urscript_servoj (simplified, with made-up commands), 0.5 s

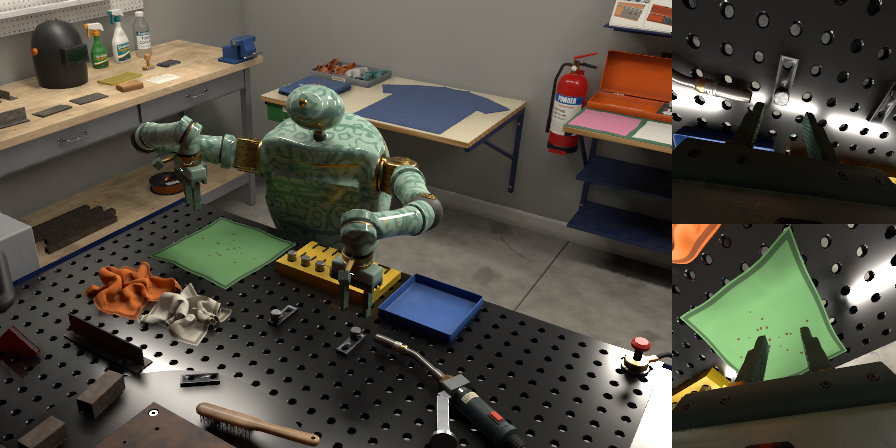R joints 133 67 -84 125 -116 137 -133, 406 -287 151, 0 0 -100, -58 -82 0, 42. L joints 114 30 -81 55 136 -131 57, 673 280 96, 0 -1 -100, -27 -96 1, 50. Torso joints 169. Base. Camera 1964 664 1026, -84 -28 -47, -32 95 1
right: servoj([2.3195, 1.1662, -1.4744, 2.1900, -2.0198, 2.3852, -2.3226])
right: rq_move(158)
left: servoj([1.9970, 0.5307, -1.4068, 0.9657, 2.3662, -2.2789, 0.9971])
left: rq_move(140)
set_torso([0.169])
set_base([0.000, 0.000, 0.0000])

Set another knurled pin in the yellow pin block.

right: servoj([2.3198, 1.1650, -1.4750, 2.1899, -2.0209, 2.3861, -2.3217])
left: servoj([1.9305, 0.5547, -1.3963, 1.0119, 2.2825, -2.2040, 0.9718])
left: rq_move(163)
